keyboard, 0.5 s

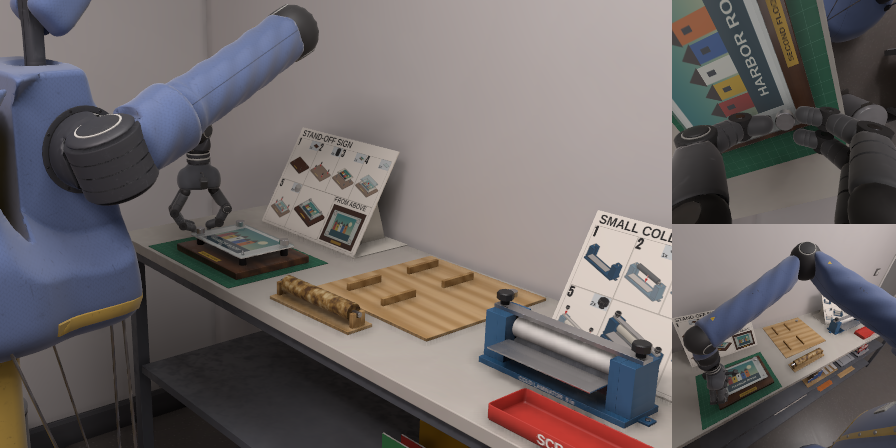R -347 704 2300, 0 100 0, -97 0 -25, 24, tips 0 -24 158, 15 22 160, -15 23 160. Camera 766, 0 29 96, 100 -1 0

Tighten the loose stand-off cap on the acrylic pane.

> a2 r1 w1 q55
